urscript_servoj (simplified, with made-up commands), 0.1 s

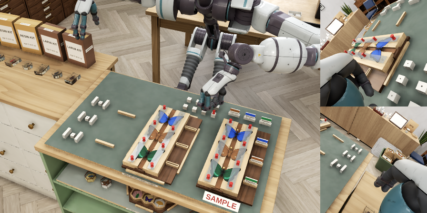R joints 36 86 35 130 86 -91 38, 540 -428 233, 0 0 -100, 100 0 0, 119, tips 21 -14 152, 30 130 154, 6 130 155. L joints 120 67 -78 130 64 -65 32, 665 205 60, 14 9 -99, -84 54 -7, 7, tips 24 -39 133, 26 -78 135, 9 -54 93. Torso joints 275. Base. Camera 1681 392 988, -69 -28 -67, -38 93 0
right: servoj([0.6334, 1.4982, 0.6187, 2.2678, 1.5083, -1.5822, 0.6546])
right: rq_move(0)
right: set_thumb([0.021, -0.014, 0.152])
right: set_index([0.030, 0.130, 0.154])
right: set_middle([0.006, 0.130, 0.155])
left: servoj([2.0973, 1.1725, -1.3643, 2.2722, 1.1107, -1.1373, 0.5611])
left: rq_move(241)
left: set_thumb([0.024, -0.039, 0.133])
left: set_index([0.026, -0.078, 0.135])
left: set_middle([0.009, -0.054, 0.093])
set_torso([0.275])
set_base([0.000, 0.000, 0.0000])

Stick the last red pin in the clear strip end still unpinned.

right: servoj([0.6324, 1.5006, 0.6173, 2.2666, 1.5076, -1.5814, 0.6540])
left: servoj([2.0602, 1.2157, -1.3714, 2.2844, 1.0812, -1.0768, 0.5078])
left: set_middle([0.009, -0.054, 0.092])
